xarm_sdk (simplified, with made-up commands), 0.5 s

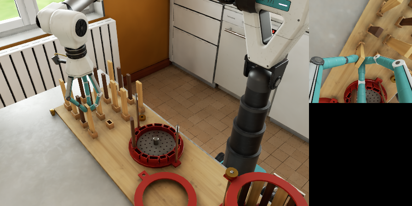R 635 -253 1043, 0 0 -100, -100 -2 0, 4, tips 0 -11 198, 3 6 197, -5 6 197. Base. Camera 906 454 1635, -48 -61 -62, -78 63 -2
arm.set_servo_cartesian([635.5, -252.7, 1042.7, 179.9, -0.2, -88.9])
arm.set_gripper_position(20)
arm.move_thumb(0.0, -10.9, 197.9)
arm.move_index(3.1, 6.1, 197.1)
arm.move_middle(-4.8, 5.9, 197.0)
base.move(0.0, 0.0, 0.0)

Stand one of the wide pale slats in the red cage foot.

arm.set_servo_cartesian([630.6, -226.4, 1103.4, 179.9, -0.2, -88.9])
arm.set_gripper_position(160)
arm.move_thumb(0.0, 16.1, 186.9)
arm.move_index(-20.9, -17.0, 182.1)
arm.move_middle(20.3, -16.3, 182.0)
